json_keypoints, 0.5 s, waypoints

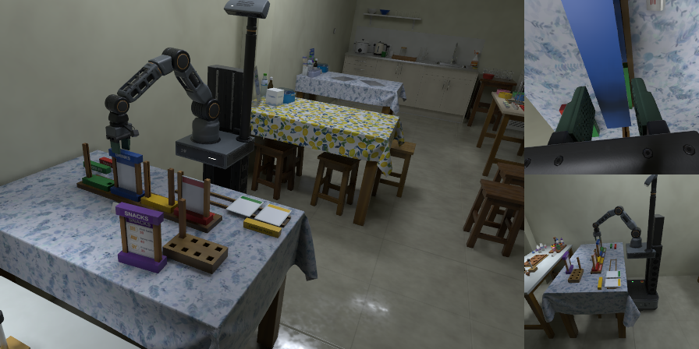R 544 -100 235, 0 0 -100, 100 2 0, 44. Base. Camera 1617 1017 839, -83 -36 -42, -43 90 8
{"arm": {"points": [544.5, -99.9, 355.1, 512.1, -100.6, 235.3, 575.7, -99.6, 234.9]}, "base": [0.0, 0.0, 0.000]}

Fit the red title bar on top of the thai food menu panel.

{"arm": {"points": [510.0, -151.8, 392.4, 474.8, -152.4, 272.6, 544.3, -151.9, 272.3]}}
